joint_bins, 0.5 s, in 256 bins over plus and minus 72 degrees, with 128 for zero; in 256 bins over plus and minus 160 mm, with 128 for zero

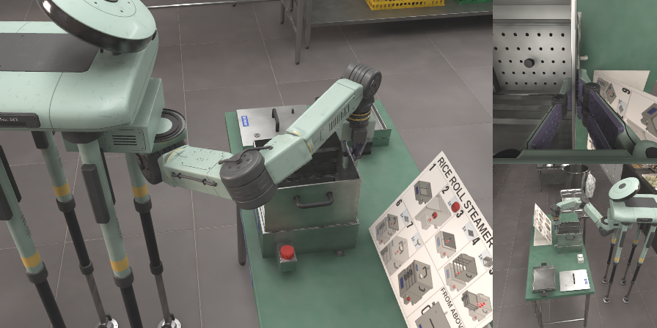R joints 52 113 -75 98 -65 100 -48, 700 19 215, 0 0 -100, 98 17 0, 4. Torso joints 617. Base. Camera 498 -1045 1125, -4 75 -65, 100 5 -1

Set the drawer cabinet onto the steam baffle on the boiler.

127 127 126 128 127 127 128 0 128 128 128 128
